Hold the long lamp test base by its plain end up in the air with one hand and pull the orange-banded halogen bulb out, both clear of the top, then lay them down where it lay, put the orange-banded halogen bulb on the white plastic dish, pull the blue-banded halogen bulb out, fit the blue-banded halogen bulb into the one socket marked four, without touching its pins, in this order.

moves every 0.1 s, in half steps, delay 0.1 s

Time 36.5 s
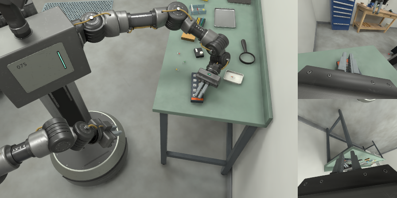C555 R459721368543576548431492572020e372673314 L547740420446542427420500560007e525680493

L502518499e499502503
L500516500
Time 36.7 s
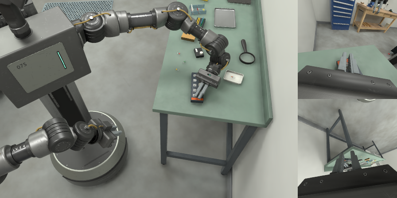C555 R459721368543576548431492572020e372673314 L547741420446542427420500560007e524680493

hold
hold
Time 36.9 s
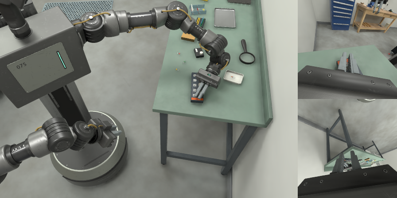C555 R459721369543576548431493572020e372673314 L547741420446542427420501560007e524680493

L501508502
L501502502
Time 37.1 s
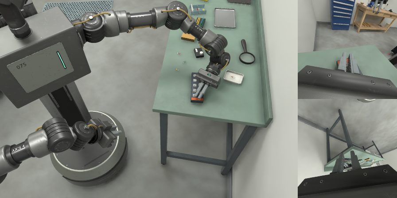C555 R459721368543576548431492572020e372673314 L547741420446542427420501560007e524680493

L500498500
L500496500
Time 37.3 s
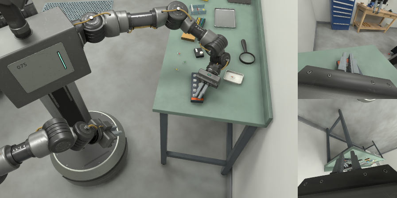C555 R459722368543576548431492572020e372673314 L547741420446542427420500560007e524679493

L500498500
L500498500500500500514
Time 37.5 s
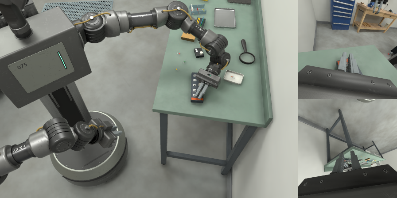C555 R459721368543576548431492572020e372673314 L547741420446542427420500560007e524679494

L500500500
hold
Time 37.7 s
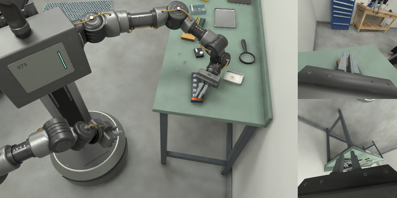C555 R459721368543576548431492572020e372673314 L547741420446542427420500560020e524679493

hold
L501498502
L503484505
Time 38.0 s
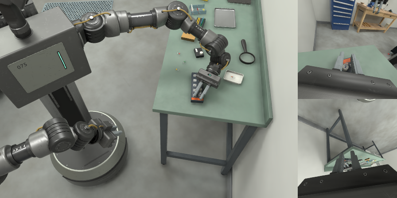C555 R459721368543576548431492572020e372673314 L547741420446542427420500560021e524679493

L507464510500500500540
L510444515500500500540
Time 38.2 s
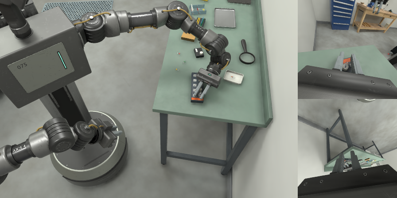C555 R459722368543576548431492572020e372673314 L548740420446542427420500560021e524679493

L514432520500500500534
L517422525
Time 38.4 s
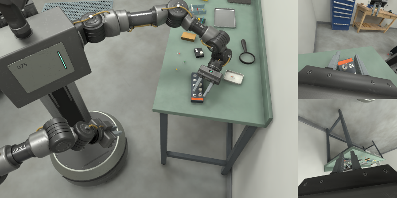C555 R459721368543576548431492572020e372673314 L549733422446542427420500559057e524674494

L519416528
L520420525e503442483
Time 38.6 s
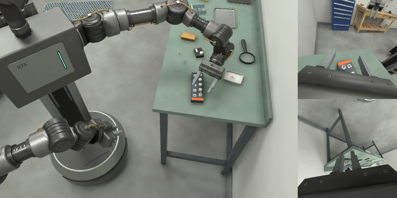C555 R459721368543576548431492572020e372673314 L550728424446542427419500559070e525671494

L516430520e500446490
L511444517500502500500
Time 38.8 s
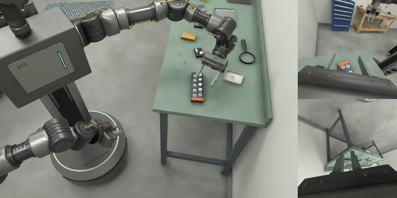C555 R459721368543576548431492572020e372673314 L553719427446542427419500559070e525665493

L509460513
L505480507
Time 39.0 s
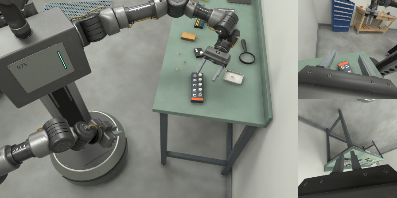C555 R459721368543576548431492572020e372673314 L554712429446542427420500559070e525659491

L501492502
hold
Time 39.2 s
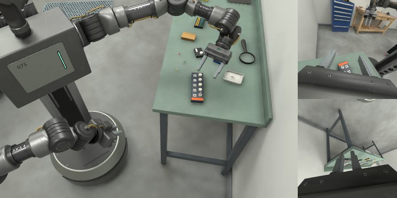C555 R459721368543576548431492572020e372673314 L555710430446542427420500560070e525658491

hold
hold
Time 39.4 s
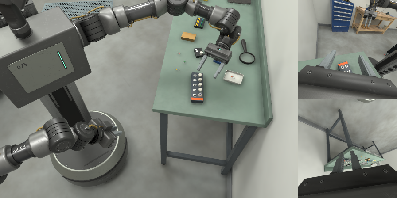C555 R459722368543576548431492572020e372673314 L555710430446542427420500560070e525658491

hold
hold
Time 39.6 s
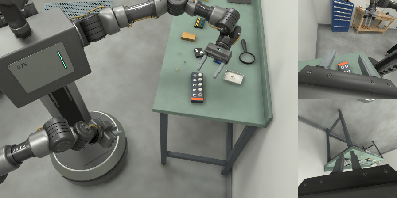C555 R459721368543576548431492572020e372673314 L555710430446542427420500560070e525658491

hold
hold
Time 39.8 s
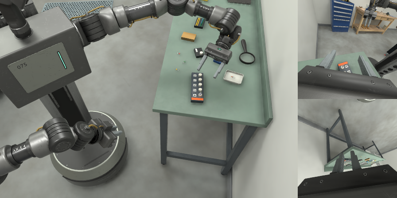C555 R459721368543576548431492572020e372673314 L555710430446542427420500560070e525658491

hold
hold
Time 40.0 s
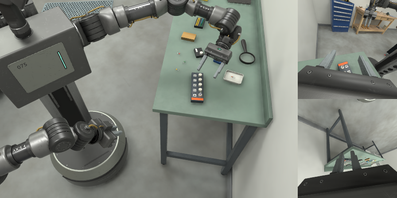C555 R459721368543576548431492572020e372673314 L555710430446542427420500560070e525658491

done
